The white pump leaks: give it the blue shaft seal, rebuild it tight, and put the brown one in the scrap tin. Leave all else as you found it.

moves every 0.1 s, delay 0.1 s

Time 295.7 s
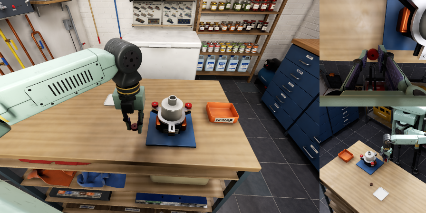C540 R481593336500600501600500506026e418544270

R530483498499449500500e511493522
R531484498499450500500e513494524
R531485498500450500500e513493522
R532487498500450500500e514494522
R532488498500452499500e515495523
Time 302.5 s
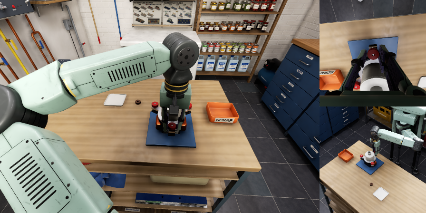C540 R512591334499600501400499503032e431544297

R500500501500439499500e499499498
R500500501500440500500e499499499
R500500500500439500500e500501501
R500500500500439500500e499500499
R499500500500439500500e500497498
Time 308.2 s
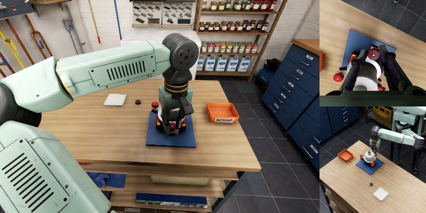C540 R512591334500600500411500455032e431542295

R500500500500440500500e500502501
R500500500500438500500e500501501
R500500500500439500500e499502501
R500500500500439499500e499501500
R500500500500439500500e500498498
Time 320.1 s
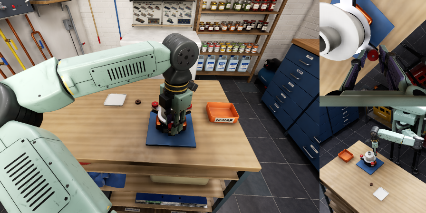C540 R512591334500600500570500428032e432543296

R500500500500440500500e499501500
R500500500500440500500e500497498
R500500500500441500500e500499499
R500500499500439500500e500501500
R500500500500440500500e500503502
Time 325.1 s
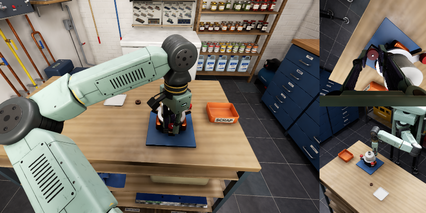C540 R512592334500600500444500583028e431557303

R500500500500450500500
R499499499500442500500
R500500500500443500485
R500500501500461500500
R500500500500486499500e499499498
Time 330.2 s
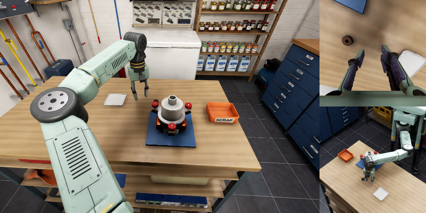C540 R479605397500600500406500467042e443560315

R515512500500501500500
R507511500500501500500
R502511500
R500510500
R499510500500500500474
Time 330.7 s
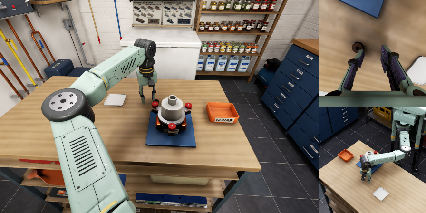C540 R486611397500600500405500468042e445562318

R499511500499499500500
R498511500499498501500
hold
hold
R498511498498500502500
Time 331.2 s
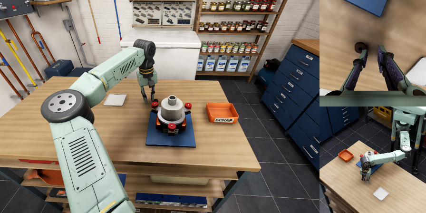C540 R486611398502600502406502467020e444563318

hold
hold
R500500500
hold
hold
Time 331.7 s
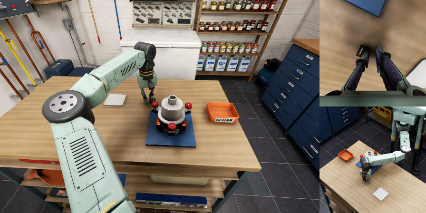C540 R486614397500600500406500466016e444564318

hold
hold
hold
R500500500500500500526
hold
hold
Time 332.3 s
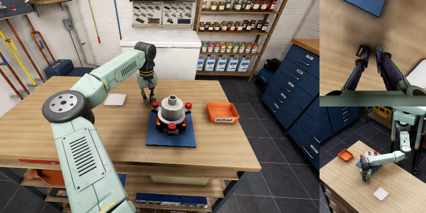C540 R486614397500600500406500467020e444564318

hold
hold
hold
R500495500
R500486500
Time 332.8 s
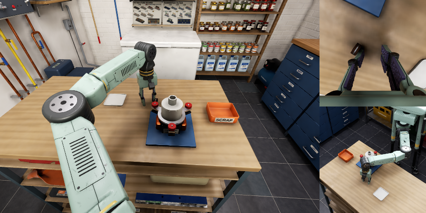C540 R486613397500600500406500466042e444564318

R500477500
R500473500
R500479500
R500494500
R500503500
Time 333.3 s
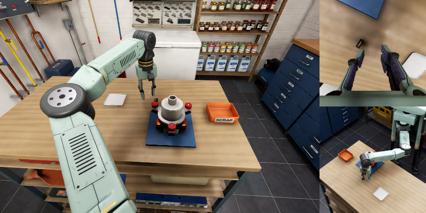C540 R486603397500600500406500466042e446558318

hold
hold
hold
R506493501
R514485503
R530483506
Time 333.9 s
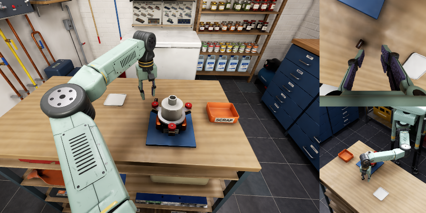C540 R487603397500600500406500466042e447558318

R544487509
R553495510
R554501511
R545509509
R535516507
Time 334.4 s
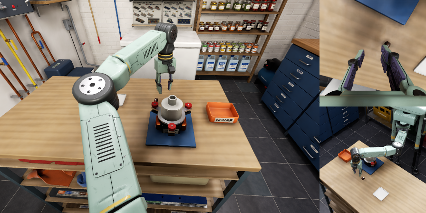C540 R509598402500600500406500466042e463556326

R518516504
R505511501
R500505500
hold
hold
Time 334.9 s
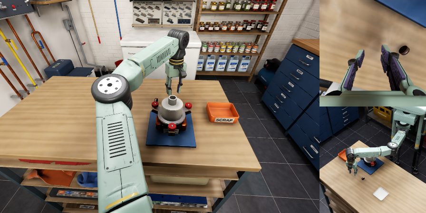C540 R519604404500600500406500467042e470559330

hold
R491499497500493500500
R481499493500484499500
R471499490500471499500
R464499488500460500500
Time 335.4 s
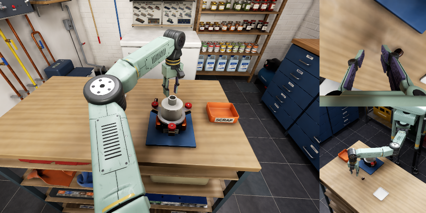C540 R513604402500600500413501451042e466558328

R465499488499456500500
R468499489499456500500
R478500492499466500500
R488500496500479500500
R496500499500490500500
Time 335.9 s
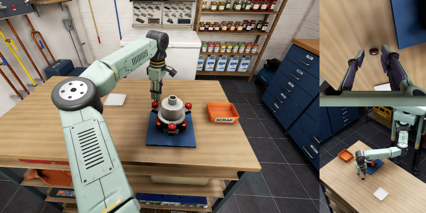C540 R498603396500600500465500406042e452556321

hold
hold
R500506499
R499513499500501500500
R499519499500502500500
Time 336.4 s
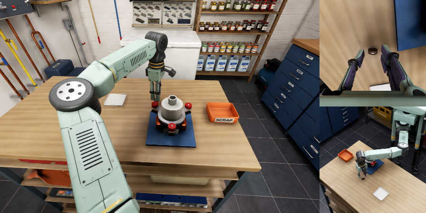C540 R498605396500600500470500405042e451556320

R500520500
R500515500
R500509500500500500474
R500505500500499500500
R500502500500498500500
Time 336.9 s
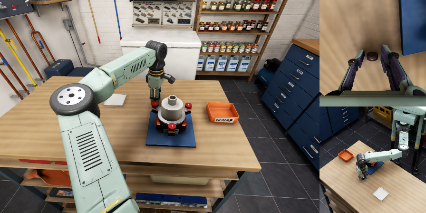C540 R497613396500600500469500405039e449560320

hold
hold
hold
hold
hold
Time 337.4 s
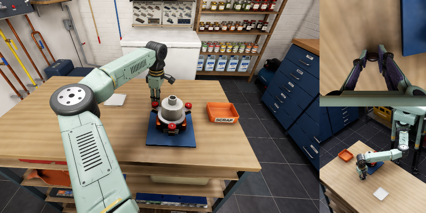C540 R497613396500600500470500405025e449560320

R504491499
R510482497500499500500
R524476493500498500500
R538476488500497500500
R547479485499496500500e522483507
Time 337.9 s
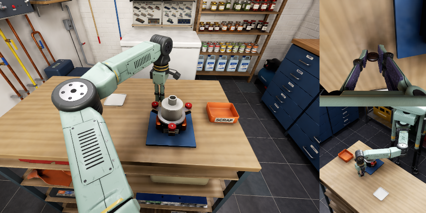C540 R505605394500600500472500404025e451557321

R551481484499495500500
R551484484500494500500
R554486483500494500500
R554488483500494500500
R553490483500495500500
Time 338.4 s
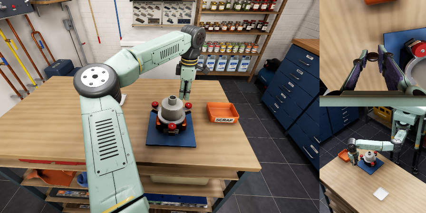C540 R532596385500600500482500402025e465549325

R554492483500495499500
R554493483500494499500
R555496483500494499500
R553500483500495500500
R545506486500496500500
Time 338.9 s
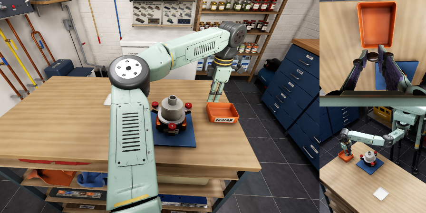C540 R561593376500600500492500400025e483546329

R535512489
R518512494500499499500
R506509498
R500505500
hold
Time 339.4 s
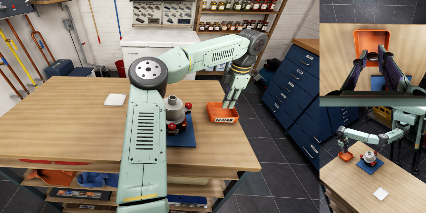C540 R573598372500600500495500400025e494548331

hold
R500499500
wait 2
R503507501
R505515502
R504519502
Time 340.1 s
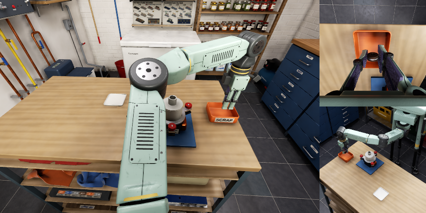C540 R574600373500600499495499400025e494548331

R501519501501500500500
R500519500
R500519500
R500514500
R500510500500500500511
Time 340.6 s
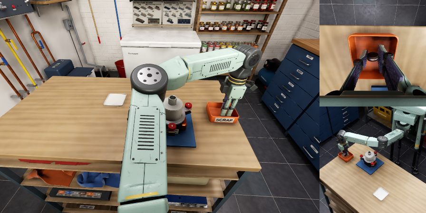C540 R575610373500600500495500400025e494553333

R500505500
R500502500
hold
hold
hold
R500492500
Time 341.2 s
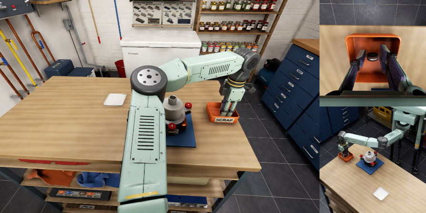C540 R575612373500600500495500400036e494554333

R500483500
R500474499
R499470499
R497465496
R494460490500500500540
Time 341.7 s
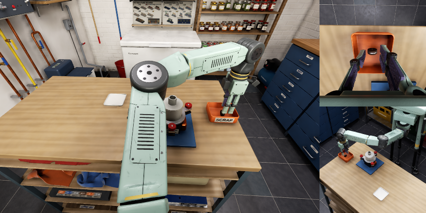C540 R575602373500600500495500400036e494550332

R491456485500500501540
R490455482499500501540
R488454480499500500540
R487456479500499500540
R488465480500500500540e490489494
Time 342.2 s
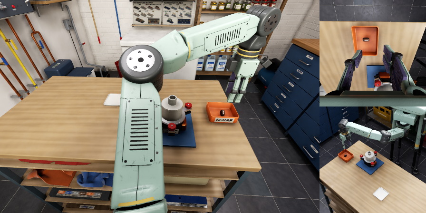C540 R570579365500600500495500400057e490538326

R490476483499500500540e491498498
R493492490499500501540e494502500
R497502496500500501537
hold
hold
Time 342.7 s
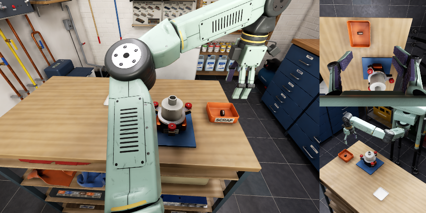C540 R565568357500600501495501400101e486536324

hold
hold
hold
hold
hold
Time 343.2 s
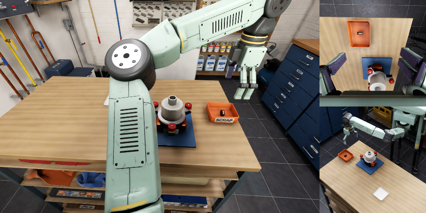C540 R565569358500600501496501400120e486536324

hold
hold
hold
hold
hold
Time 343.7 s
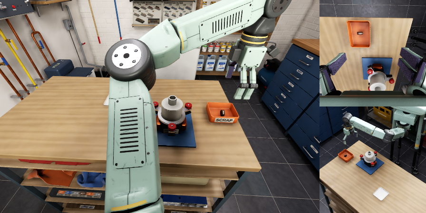C540 R565569358500600500496500400120e486536324

done
